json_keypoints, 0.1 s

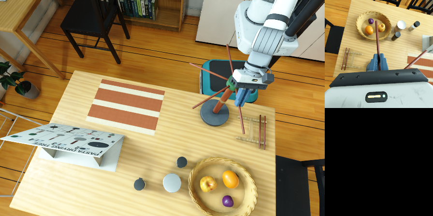R 297 653 1099, 10 53 -84, 99 6 16, 7. Base. Camera 552 942 1719, 4 -38 -93, -100 -6 -2
{"arm": {"points": [284.2, 589.8, 1200.7, 283.5, 652.1, 1097.3, 309.9, 653.7, 1101.6]}, "base": [0.0, 0.0, 0.000]}

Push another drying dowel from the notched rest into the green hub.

{"arm": {"points": [284.3, 586.7, 1200.5, 286.9, 649.2, 1097.6, 306.6, 650.5, 1100.8]}}
